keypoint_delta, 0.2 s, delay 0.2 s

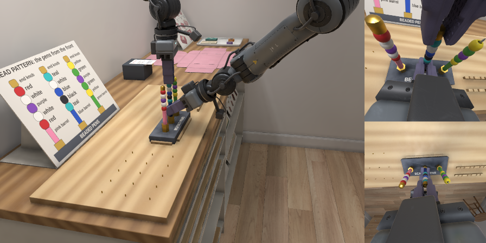R -52 315 983, 0 100 0, 12 0 99, 13. L -52 416 983, -80 53 30, 35 0 94, 10. Base. Camera 502, -2 42 91, 100 4 0

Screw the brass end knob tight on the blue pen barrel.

R500500500497500489502500511 L500500500496500491503500510 B500500500
